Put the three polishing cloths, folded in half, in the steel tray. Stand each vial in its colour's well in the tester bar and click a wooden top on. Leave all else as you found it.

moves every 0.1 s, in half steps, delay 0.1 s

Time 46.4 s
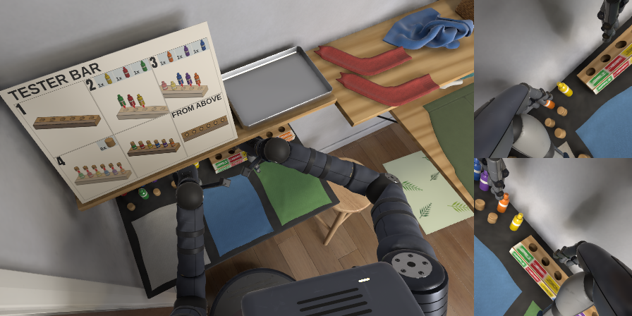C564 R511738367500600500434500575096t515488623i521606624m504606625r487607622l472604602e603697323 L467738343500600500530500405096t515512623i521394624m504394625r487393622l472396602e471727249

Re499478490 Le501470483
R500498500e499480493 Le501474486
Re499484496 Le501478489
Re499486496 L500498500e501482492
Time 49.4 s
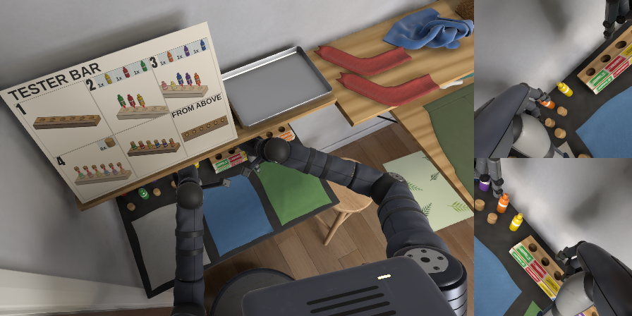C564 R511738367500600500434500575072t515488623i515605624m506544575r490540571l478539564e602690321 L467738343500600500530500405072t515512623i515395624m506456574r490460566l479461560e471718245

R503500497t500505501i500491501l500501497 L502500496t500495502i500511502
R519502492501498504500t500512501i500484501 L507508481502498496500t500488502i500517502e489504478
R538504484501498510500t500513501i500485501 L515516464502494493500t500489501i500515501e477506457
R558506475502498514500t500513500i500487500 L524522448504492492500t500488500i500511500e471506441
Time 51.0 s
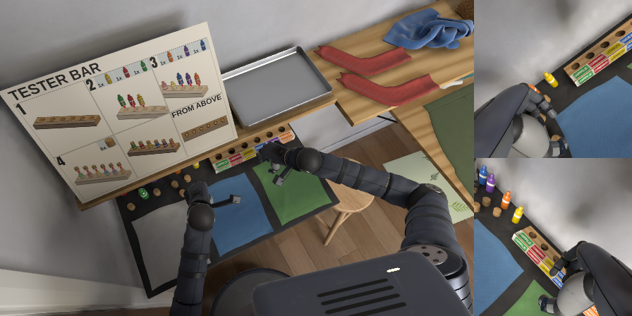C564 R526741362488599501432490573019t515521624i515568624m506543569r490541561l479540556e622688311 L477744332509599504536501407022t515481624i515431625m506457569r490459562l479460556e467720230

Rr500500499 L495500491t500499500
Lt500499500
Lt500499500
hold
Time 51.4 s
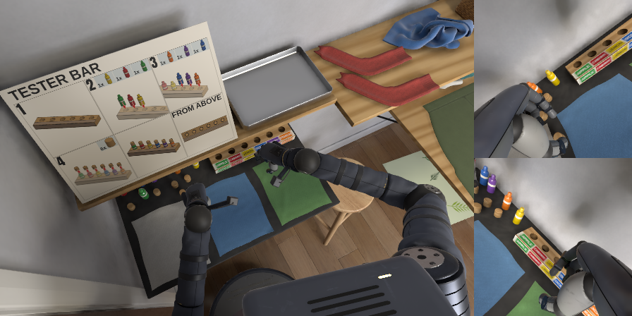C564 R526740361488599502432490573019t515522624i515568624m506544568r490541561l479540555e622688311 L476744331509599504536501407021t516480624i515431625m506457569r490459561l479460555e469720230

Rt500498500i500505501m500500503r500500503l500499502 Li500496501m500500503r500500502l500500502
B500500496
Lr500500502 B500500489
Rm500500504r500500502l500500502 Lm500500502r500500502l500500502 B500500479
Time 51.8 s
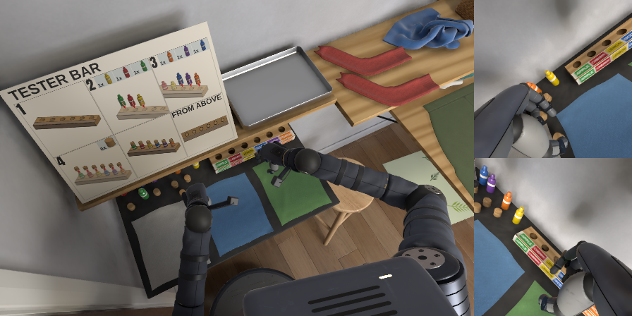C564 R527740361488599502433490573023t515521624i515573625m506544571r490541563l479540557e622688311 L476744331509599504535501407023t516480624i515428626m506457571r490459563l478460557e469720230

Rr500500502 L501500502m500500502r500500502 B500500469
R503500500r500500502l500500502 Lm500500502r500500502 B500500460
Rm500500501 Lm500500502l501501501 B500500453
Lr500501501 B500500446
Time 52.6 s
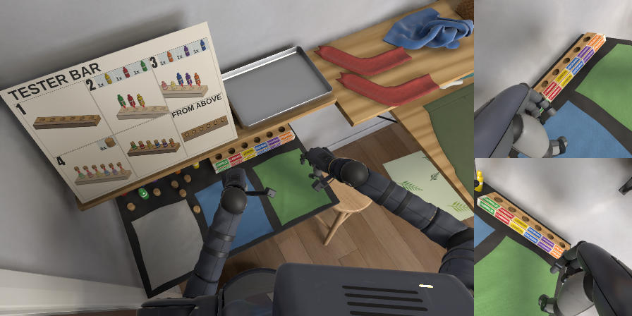C564 R570740356489599506460491591023t515520624i515573625m506544574r490541566l478539559e645688277 L513744344510599501504501400022t516480624i515427626m506457574r490460566l479461559e474720251

B500500422
R502500499500502500500 L502500499 B500500421
B500500421
B500500422
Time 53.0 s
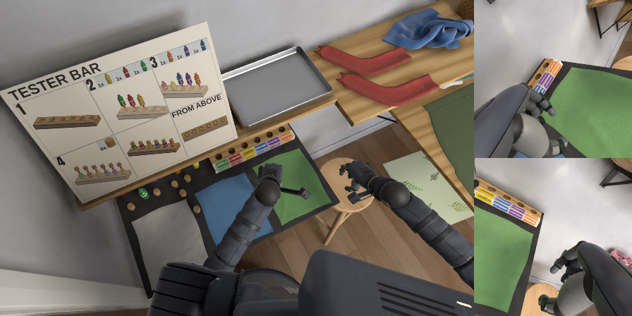C564 R597740345491599508481491598023t515520624i515573625m506544574r490541566l478539559e653688256 L539744346510599499482501402022t516480624i515427626m506457574r490460566l479461559e479720261

B500500424
B500500427
B500500431
B500500436
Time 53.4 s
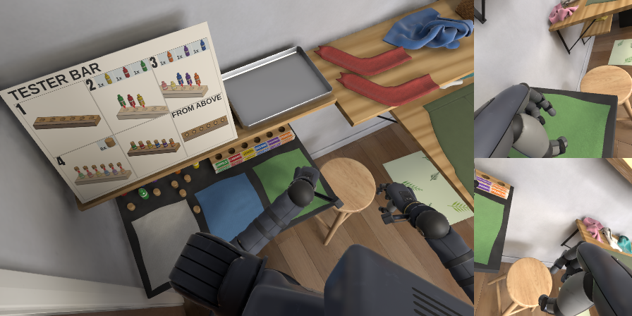C564 R625740325493599510507490599023t515520624i515573625m506544574r490541566l478539559e656688220 L569744340509599496458501409022t516480624i515427626m506457574r490460566l479461559e491720275

R498500501 B500500442
L497500500 B500500449
R498498501 B500500457
R498498501 B500500465
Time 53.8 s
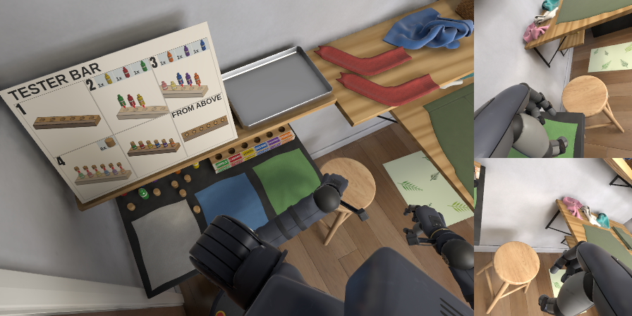C564 R640740308495599511522491597023t515520624i515573625m506544574r490541566l478539559e653688201 L587744333509599495444501417022t516480624i515427626m506457574r490460566l479461559e500720281

L498500501 B500500474
R498500501 B500500484
R497500503500498500500 L497500503 B500500493
hold
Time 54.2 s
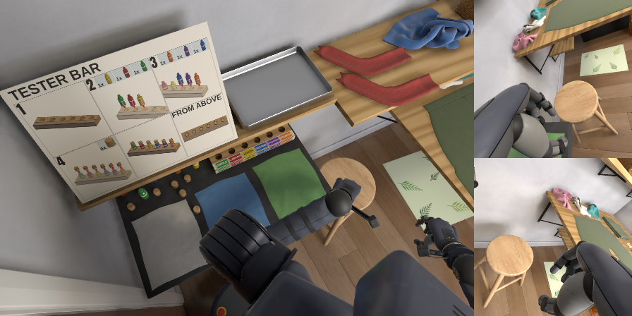C564 R644740302495599511528490596023t515520624i515573625m506544574r490541566l478539559e651688194 L593744330508599494439501421022t516480624i515427626m506457574r490460566l479461559e502720283

hold
hold
hold
hold
R493498501502502506500
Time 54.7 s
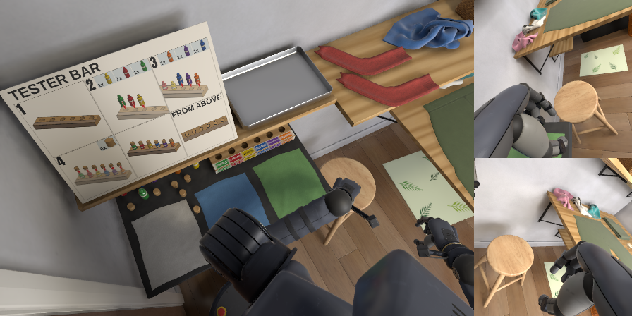C564 R644740303495599511527490596023t515520624i515573625m506544574r490541566l478539559e651688194 L592744330508599494439501421022t516480624i515427626m506457574r490460566l479461559e502720283

R483496504504508517500
R470492507507514530500e499500498
R458486512510520544500e499500496
R451480513511526556500e498502494
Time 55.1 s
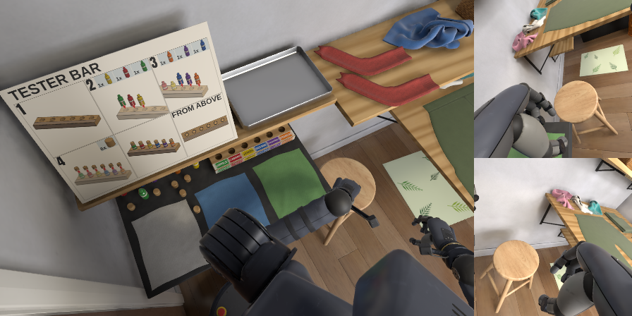C564 R640739304483597515534491594023t515520624i515573625m506544574r490541566l478539559e651689194 L592744330508599494439501421022t516480624i515427626m506457574r490460566l479461559e502720283

R443470513511530569500e496504493
R443458516511536579500e497504490
R446450519511540588500e495504491
R453442519507540596500e494504490
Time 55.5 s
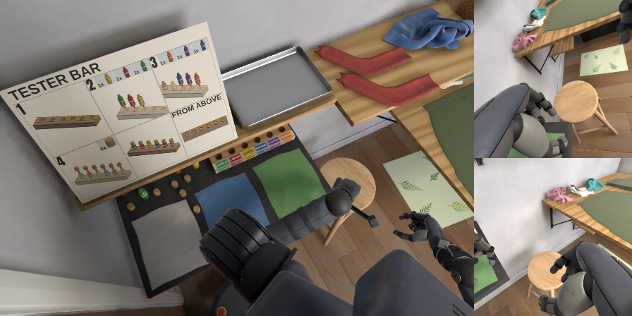C564 R624730309438570535558511580023t515520624i515573625m506544574r490541566l478539559e650690191 L592744330508599494439501421022t516480624i515427626m506457574r490460566l479461559e502720283

R464436517504542601500e494504490
R477434516501542604500e495504488
R489434515498540603500e494504490
R502438512495536600500e494504490
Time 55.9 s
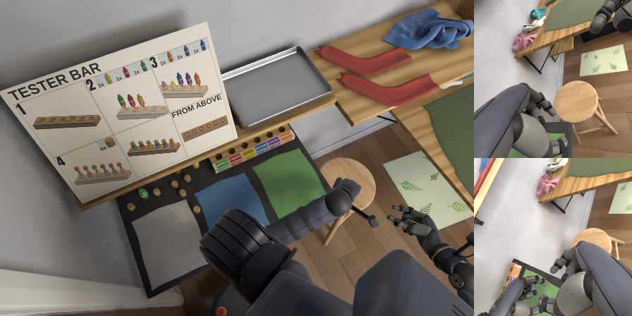C564 R617713314421511561555556562023t515520624i515573625m506544574r490541566l478539559e649691189 L592744330508599494439501421022t516480624i515427626m506457574r490460566l479461559e502720283

R511448509494532596500e495502491
R518458509495528590500e495502491
R522466505494526580500e495502491
R520476502494520568500e496504493
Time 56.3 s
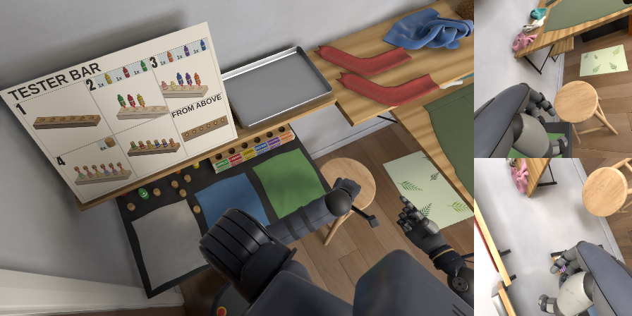C564 R620702316444468576521584550023t515520624i515573625m506544574r490541566l478539559e648691187 L592744330509599494439501421022t516480624i515427626m506457574r490460566l479461559e502720283

R517482501498516554500e498504494
R514488501498512538500
R508494501498506523500
hold
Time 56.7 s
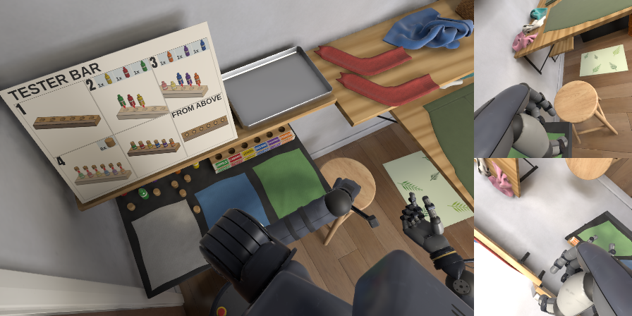C564 R626697317473452584489588547023t515520624i515573625m506544574r490541566l478539559e647691186 L592744330508599494439501421022t516480624i515427626m506457574r490460566l479461559e502720283

R498500501500500503500
hold
hold
hold
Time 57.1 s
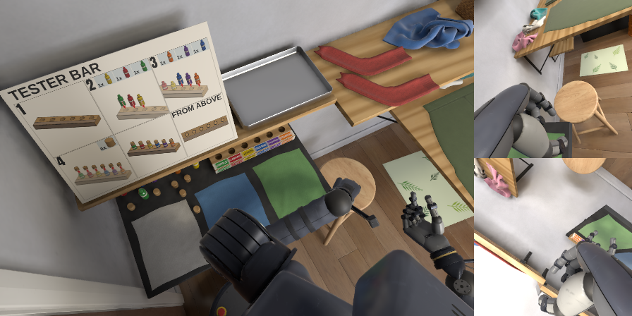C564 R626696317475451584486587547023t515520624i515573625m506544574r490541566l478539559e647692186 L592744330508599494439501421022t516480624i515427626m506457574r490460566l479461559e502720283

R502498499501500502500
R503492500500504513500
R508486504500508528500
R515478506502512546500
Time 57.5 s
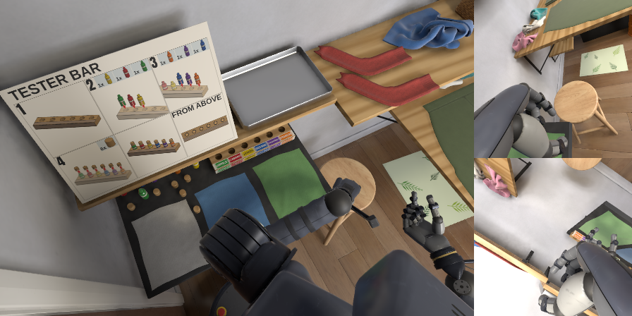C564 R627695317483449584479585548023t515520624i515573625m506544574r490541566l478539559e647692186 L592744330508599494439501421022t516480624i515427626m506457574r490460566l479461559e502720283

R521474506503518563500
R529472504504522580500
R535480502503524594500
R541490499503524607500
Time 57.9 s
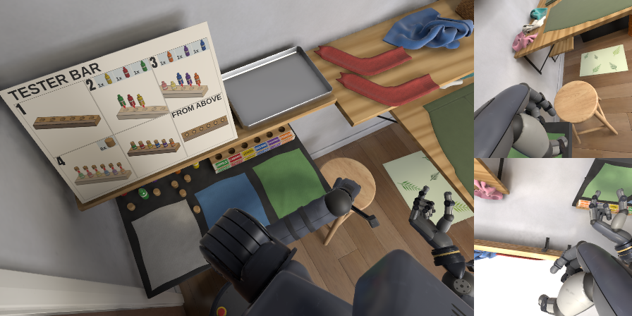C564 R635690318528450582442559556023t515520624i515573625m506544574r490541566l478539559e646693186 L592744330508599494439501421022t516480624i515427626m506457574r490460566l479461559e502720283

R543502495504526617500
R539518491503528622500e482516500
R534534487503530628500e488512502
R529556481503534631500e484514500
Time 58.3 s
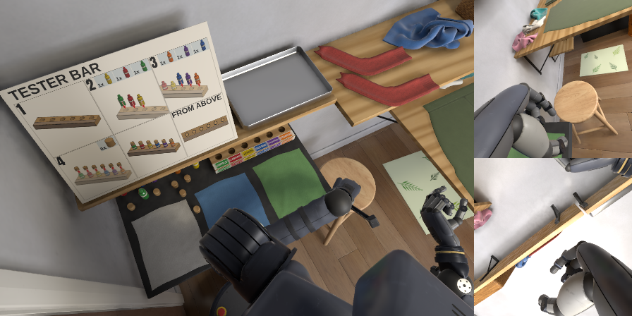C564 R646695316572499569431492572023t515520624i515573625m506544574r490541566l478539559e642697186 L592744330508599494439501421022t516480624i515427626m506457574r490460566l479461559e502720283

R524578469499540629500e482514494
R515592459495546624500e483512489
R502600449491550617500e484510487
R491598445489552608500e485510489
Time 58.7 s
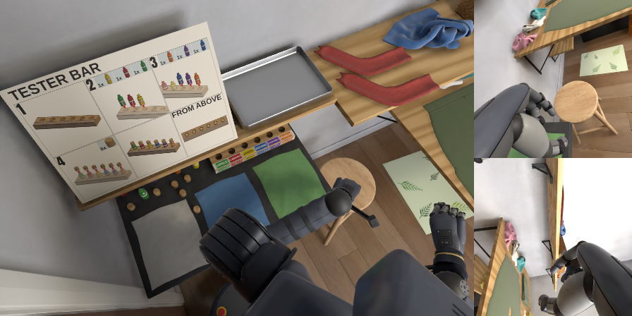C564 R649718306558569544491452587023t515520624i515573625m506544574r490541566l478539559e639699184 L592744330508599494439501421022t516480624i515427626m506457574r490460566l479461559e502720283

R479588444489550596500e487508490
R471576446487548581500e488506489
R467562452486542567500e489506493
R468548459485536554500e491506495
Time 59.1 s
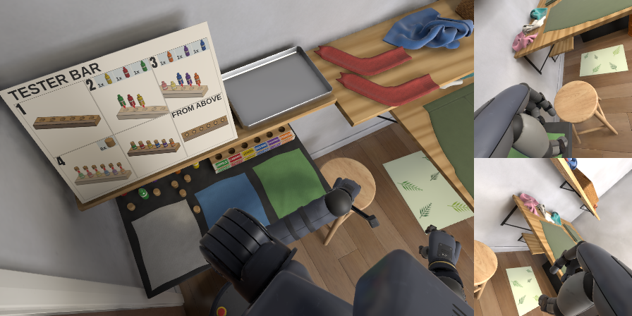C564 R642735295519595525544469584023t515520624i515573625m506544574r490541566l478539559e636700182 L592744330508599494439501421022t516480624i515427626m506457574r490460566l479461559e502720283

R475534467488528542500e495504497
R481522477491518526500e497502497
R490510488495510512500e499500498
hold
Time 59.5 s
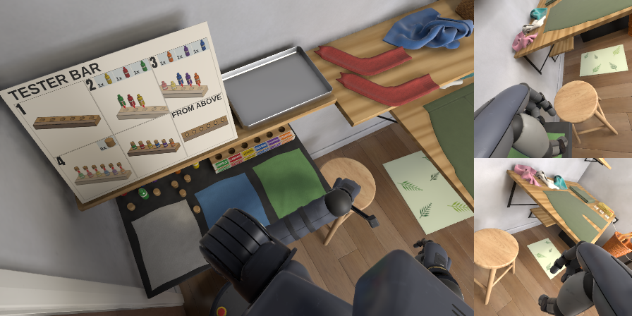C564 R636742288496599516565491575023t515520624i515573625m506544574r490541566l478539559e635701181 L592744330508599494439501421022t516480624i515427626m506457574r490460566l479461559e502720283

hold
R500500500500500500500
hold
B502500499
B511500499
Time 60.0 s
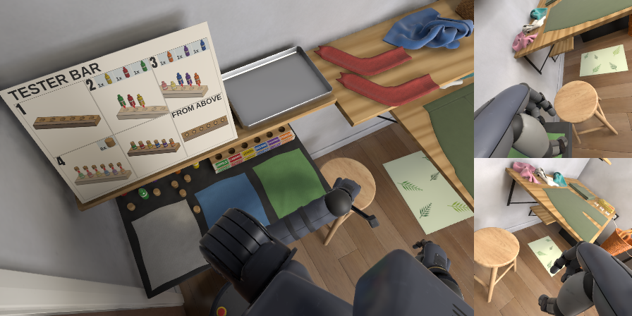C564 R636742287495599516566491575023t515520624i515573625m506544574r490541566l478539559e635701181 L592744330509599494439501421022t516480624i515427626m506457574r490460566l479461559e503720283

B525500500
B539500501
B549500500
B554500500
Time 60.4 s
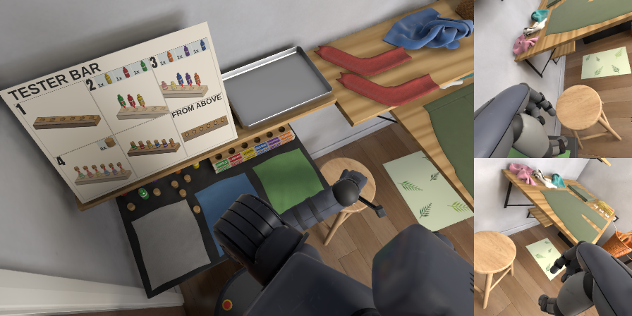C564 R644741297496599516566491575023t515520624i515573625m506544574r490541566l478539559e641701189 L601743339509599495439501421022t516480624i515427626m506457574r490460566l479461559e509720290

B554500500
B549500501
B539500501
B526500500
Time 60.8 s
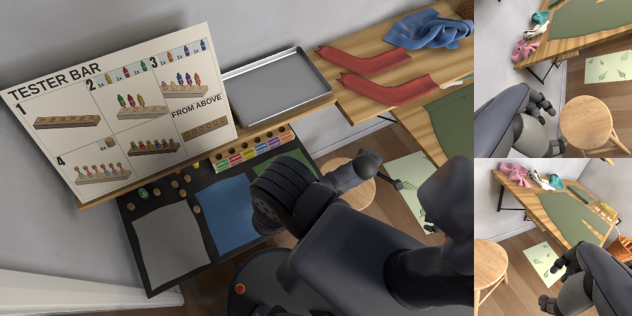C564 R660742315495599516566492575023t515520624i515573625m506544574r490541566l478539559e657701206 L616744357508599494439500421022t516480624i515427626m506457574r490460566l479461559e524720308

hold
B501500503
B499500510
B500500518
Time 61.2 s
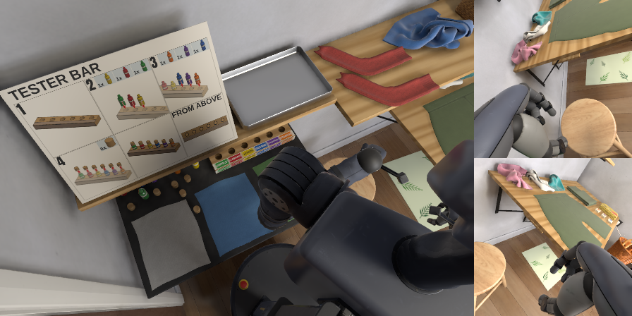C564 R662742318495599516565491576023t515520624i515573625m506544574r490541566l478539559e662701212 L617743360509599495440501420022t516480624i515427626m506457574r490460566l479461559e528720313

B500500525
R502502506 B500500531
R500500503 L498500501 B500500537
L496498498 B500500543
